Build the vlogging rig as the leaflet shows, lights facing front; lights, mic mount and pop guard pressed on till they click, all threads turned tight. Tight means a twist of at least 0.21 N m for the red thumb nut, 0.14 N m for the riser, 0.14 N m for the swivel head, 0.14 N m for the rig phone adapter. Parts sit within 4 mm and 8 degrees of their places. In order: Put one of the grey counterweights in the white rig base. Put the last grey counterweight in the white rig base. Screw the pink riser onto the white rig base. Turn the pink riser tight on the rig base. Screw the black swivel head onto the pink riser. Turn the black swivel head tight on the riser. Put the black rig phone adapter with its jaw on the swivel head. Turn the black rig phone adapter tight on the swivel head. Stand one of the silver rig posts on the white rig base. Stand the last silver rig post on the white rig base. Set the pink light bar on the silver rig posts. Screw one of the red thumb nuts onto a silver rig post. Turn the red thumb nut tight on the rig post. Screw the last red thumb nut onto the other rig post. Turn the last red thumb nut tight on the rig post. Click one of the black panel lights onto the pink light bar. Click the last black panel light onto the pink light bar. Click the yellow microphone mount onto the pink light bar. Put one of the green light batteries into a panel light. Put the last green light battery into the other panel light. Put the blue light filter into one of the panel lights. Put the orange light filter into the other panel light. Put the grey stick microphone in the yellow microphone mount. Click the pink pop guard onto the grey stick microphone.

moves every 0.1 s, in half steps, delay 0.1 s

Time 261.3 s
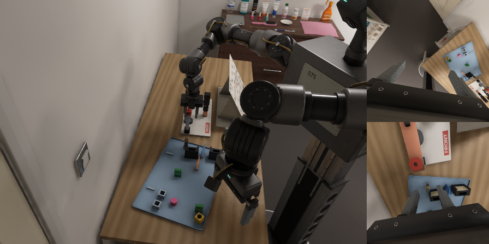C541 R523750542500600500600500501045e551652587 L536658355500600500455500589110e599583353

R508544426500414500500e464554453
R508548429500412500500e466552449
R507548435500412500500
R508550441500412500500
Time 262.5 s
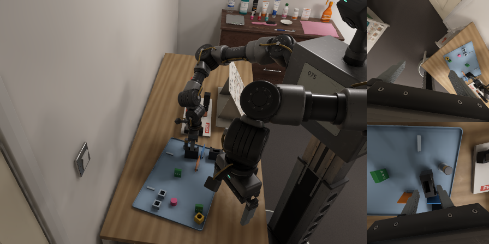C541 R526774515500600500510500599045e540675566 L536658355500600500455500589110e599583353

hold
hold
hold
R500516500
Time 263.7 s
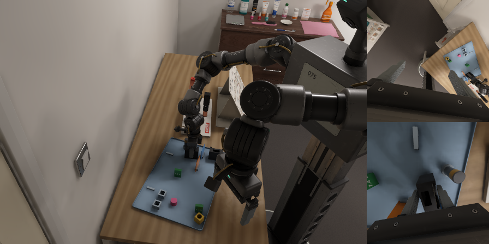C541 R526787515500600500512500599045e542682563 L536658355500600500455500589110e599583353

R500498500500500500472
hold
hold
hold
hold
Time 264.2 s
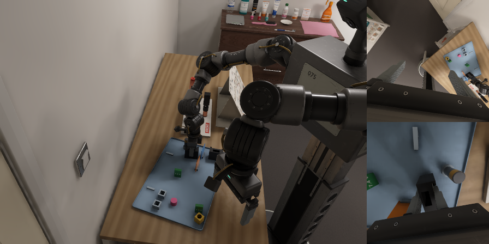C541 R526787515500600500512500599029e542682563 L536658355500600500455500589110e599583353

hold
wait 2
R500474500
R502442501501502503500
R502404508501512503500
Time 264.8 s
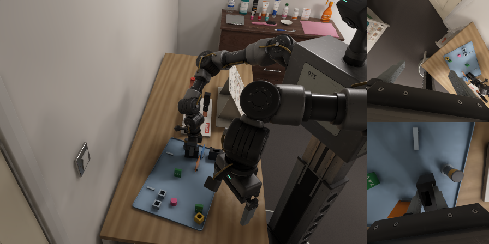C541 R526784515500600500512500599029e542681563 L536658355500600500455500589110e599583353

R508382520500522500500
R512374544499536497500e503416557
R519382565499544497500e519408570
R523396589501548498500
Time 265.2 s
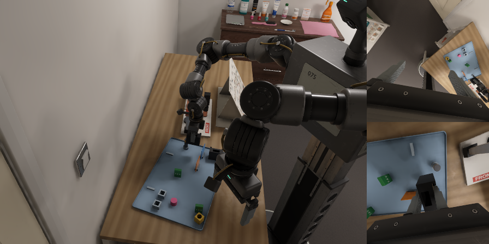C541 R527762520499600500529500596029e542669572 L536658354500600500455500589110e599583353

R525410607500548500500
R524426621500546500500
R524440628498544499500
R520452630499542497500
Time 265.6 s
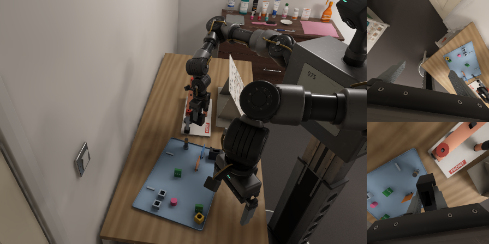C541 R532745541499600500557500582029e552649588 L536658355500600500455500589110e599583353

R514458636500542500500
R506468636500542500500
R504474639500542500500
R497482639500542500500
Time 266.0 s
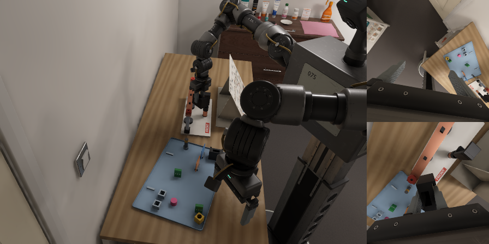C541 R534738567500600500578500562029e567629598 L536658355500600500455500589110e599583353

R493488641500542500500e537462510
R488496643500546500500e526482508
R483502639502548501500
R479510637502554501500
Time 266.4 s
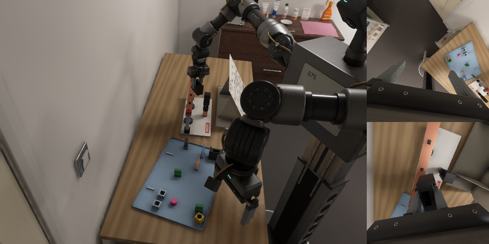C541 R532736595500600499593500536029e574621600 L536658355500600500455500589110e599583353

R476518628502558501500
R481524595502556501500
R488530559501550498500
R493530529501532498500
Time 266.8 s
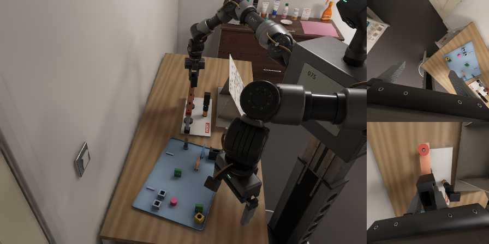C541 R528740617499600500600501500029e571625600 L536658355500600500455500589110e599583353

R495524516
R498516506502502501500
R500510500
hold
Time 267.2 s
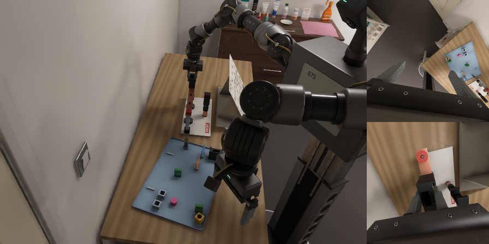C541 R527745621500600500599500489029e568631599 L536658355500600500455500589110e599583353

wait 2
R501500498
R501504498
R501506498
R501510498
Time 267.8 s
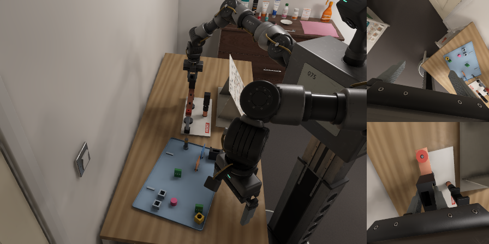C541 R527745620500600500599500490029e568631599 L536658355500600500455500589110e599583353

R501510498
R501512498
R500512500
R500516500
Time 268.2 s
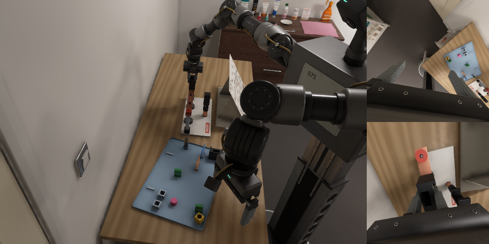C541 R527747620500600500599501490029e567632598 L536658354500600500455500589110e599583353

R500522500
R500526500
R500532500
R500536500
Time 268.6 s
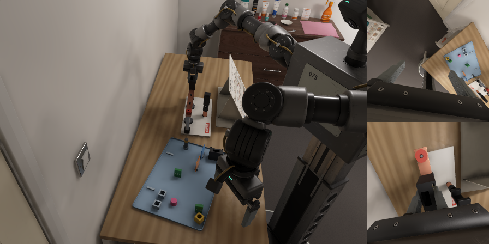C541 R527747620499600501599501490029e567632598 L537658354500600500455500589110e599583353

R497506505498500499500
R498506503
hold
hold
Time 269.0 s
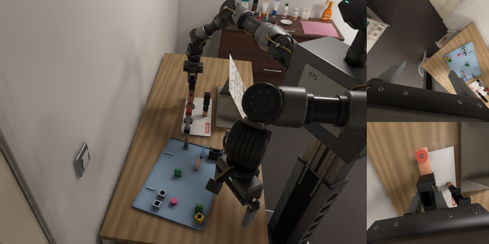C541 R527747621499600501599501489029e567632598 L536659354500600500455500589110e599583353

hold
hold
R502502497
R501506496
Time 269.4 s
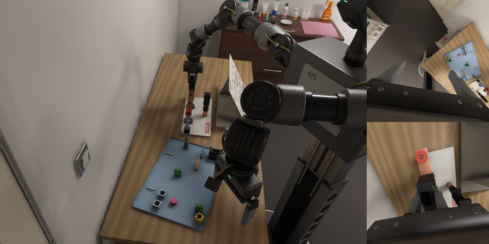C541 R527747621499600501599501489029e567632598 L536658354500600500455500589110e599583353

R501510496
R501514496
R501516496498500499500
R501520496
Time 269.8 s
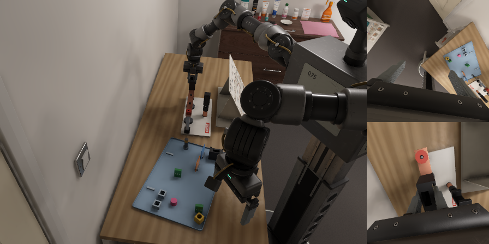C541 R527748621499600501599501489029e567632598 L536658354500600500455500589110e599583353

R499522497
R499524497
R501524496
R501528496
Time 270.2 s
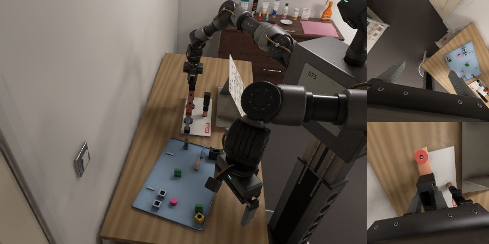C541 R527749621499600500599501489029e566634598 L536658354500600500455500589110e599583353

R501532496
R499536494
R495504504498500499500
hold
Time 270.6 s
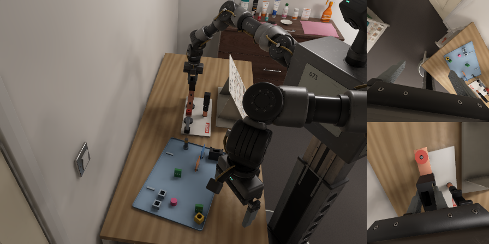C541 R528749621499600500599501489029e566634598 L537658353500600500455500589110e599583353

hold
hold
hold
hold
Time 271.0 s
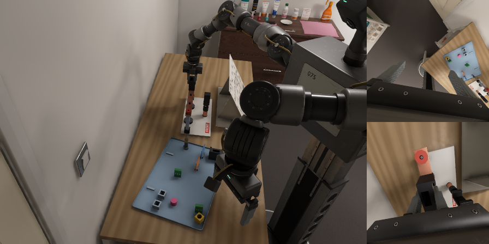C541 R527749621500600500599500489029e566634598 L536658354500600500455500589110e599583353

R499502502
R499498502
hold
hold
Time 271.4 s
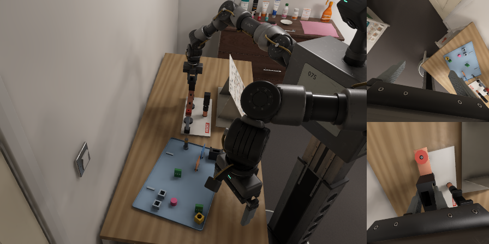C541 R527749621500600500599500489029e566634598 L536658354500600500455500589110e599583353

hold
R499498502499500502512
hold
hold
hold
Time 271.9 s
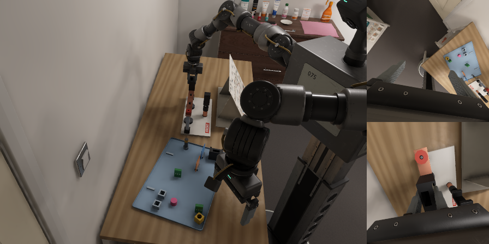C541 R527749621499600500599500489034e566634598 L536658354500600500455500589110e599583353

R502496501
R503474499
R502448497
R504420483
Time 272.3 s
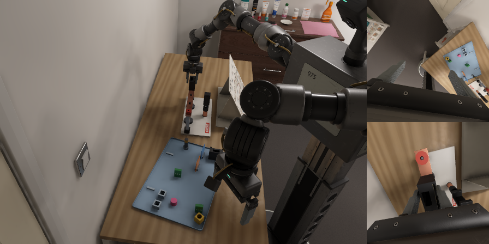C541 R527747621499600499599501489041e567632598 L536658355500600500455500589110e599583353

R511414462500502500500
R522444426500504500500
R532490389500504500515
R537524371
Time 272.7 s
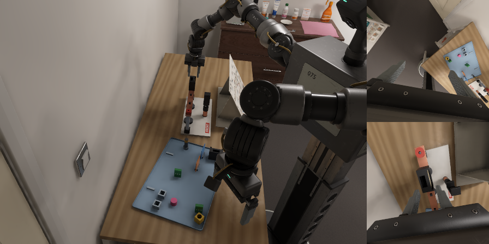C541 R529733615499600500599501488041e574621600 L536658355500600500455500589110e599583353

R535534370500502500528
R534538372498504499500
R535542370498504499523
R537542371
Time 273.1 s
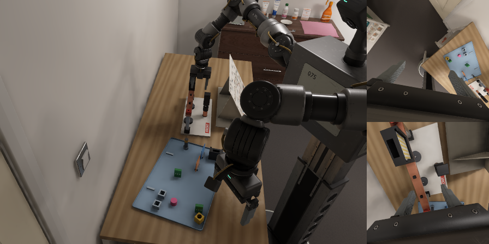C541 R536739589499600500599501486069e575621600 L536658354500600500455500589110e599583353

R536544373500502500508
R535544374
R535548374498502499500
R535550374498502499500
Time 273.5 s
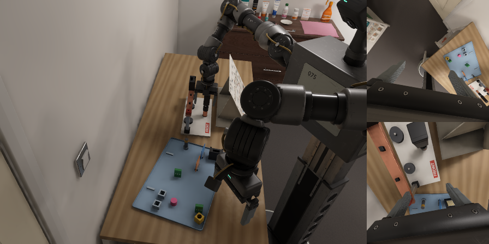C541 R543747564499600500599501484089e567631598 L536658354500600500455500589110e599583353

R535552374
R532552378500502500500
R534554379500504500500e432610429
R533556381
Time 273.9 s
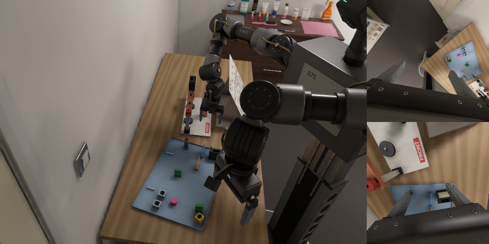C541 R550757540499600500598501482089e555650590 L536658355500600500455500589110e599583353

R530558386500502500500
R525558411500504500500
R518552440
R511542469
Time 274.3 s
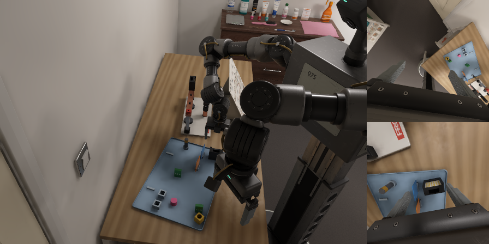C541 R556769518499600499598501480089e544671574 L536658354500600500455500589110e599583353

R508534481
R504522491
R501512498
R500504500
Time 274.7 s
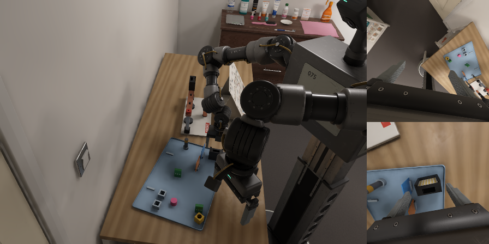C541 R557776514499600500598501479089e544678569 L536658355500600500455500589110e599583353

hold
hold
hold
R500516500501502498500
R501532498
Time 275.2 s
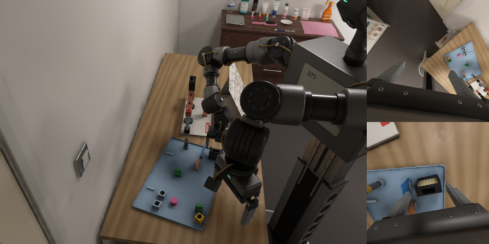C541 R557776514499600500598501479089e544678569 L536658354500600500455500589110e599583353

R501544498
R500544500
R500536500
R500524500
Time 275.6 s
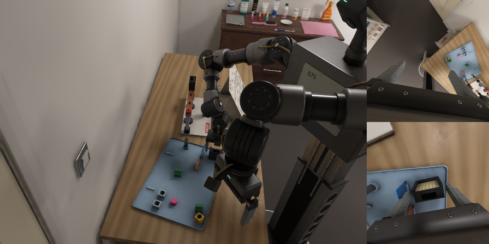C541 R557784513500600500598500478089e545682567 L536658354500600500455500589110e599583353

hold
R503504499
hold
R501500498500500500470
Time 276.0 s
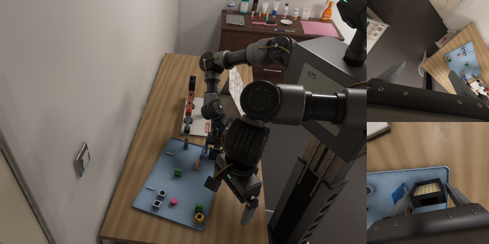C541 R557787513500600500598500479089e546683567 L536658355500600500455500589110e599583353

hold
hold
hold
hold
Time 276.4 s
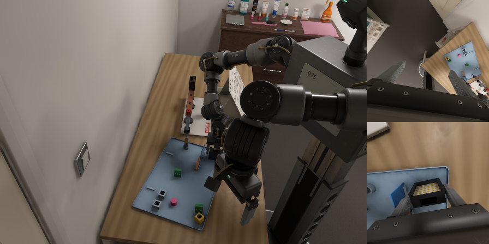C541 R558787513500600500598500479070e546684567 L536658355500600500455500589110e599583353

hold
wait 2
R500476500
R499450504500506500500
R497418522500524500500
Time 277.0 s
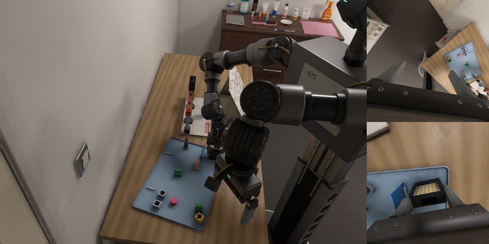C541 R558786513500600500598500479070e546683567 L536658355500600500455500589110e599583353

R495402544500544500500
R491400568500554500500
R486408587500556500500
R479420601500552500500
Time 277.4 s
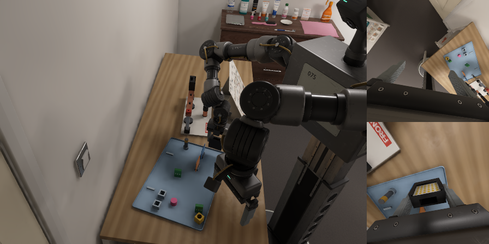C541 R556768521499600500590501456070e546670576 L536658354500600500455500589110e599583353

R472428608500550500500
R465438608498548499500
R456444607500548500500
R449450607500548500500
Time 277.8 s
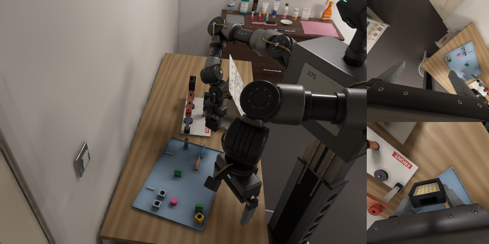C541 R551754541500600500569500428070e556648591 L536658355500600500455500589110e599583353

R441454605500550500500
R434460605500552500500
R426466602500554500500e529468514
R421474594500560500500
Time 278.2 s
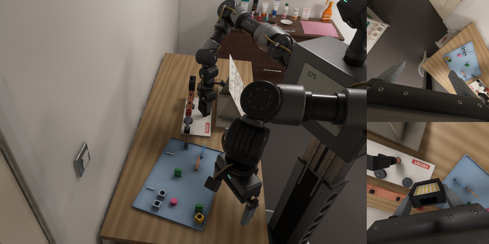C541 R540745561500600500541500409070e565632597 L536658354500600500455500589110e599583353

R423482581502564501500
R447498556502558501500
R467508531502546501500
R487516513500526500500
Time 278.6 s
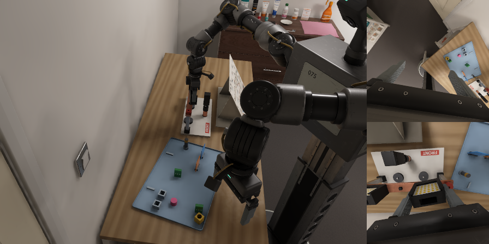C541 R526742578500600500501500400070e567631598 L536658355500600500455500589110e599582353

R494514506500510500500
R498512503
hold
R500504500
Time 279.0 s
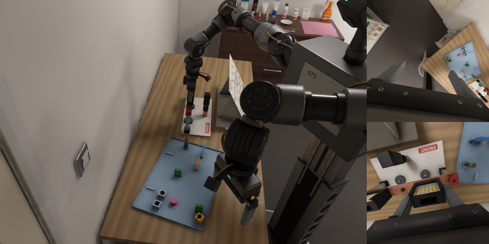C541 R524744580500600500489500401070e565633598 L536658355500600500455500589110e599582353

hold
hold
hold
hold
R500502500
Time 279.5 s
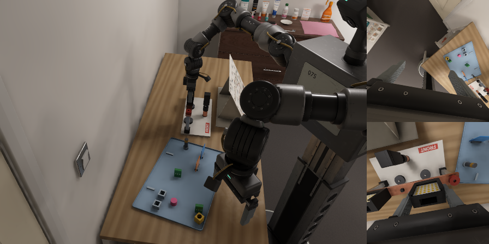C541 R524745580500600500490500401070e565633597 L536658355500600500455500589110e599582353

R497504501
R497508501
R500510500
R500512500
